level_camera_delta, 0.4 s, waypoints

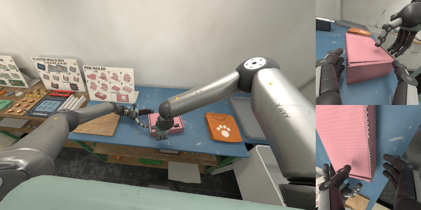R 12 630 330, -10 94 32, 15 33 -93, 79, tips 0 -53 146, 23 44 147, 0 44 147, -23 44 147. L -64 644 425, 96 15 -25, -22 -18 -96, 119, tips 0 69 145, 23 -68 147, 0 -68 147, -23 -68 146. Base. Head 6 49. Camera 1540, 0 76 65, 100 0 0

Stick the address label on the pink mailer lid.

R500496500500500500497t500503499i500500500m500500500r500500500 L500500500500500500501t500500500i500500500m500500500r500500500 B500500500 E501500
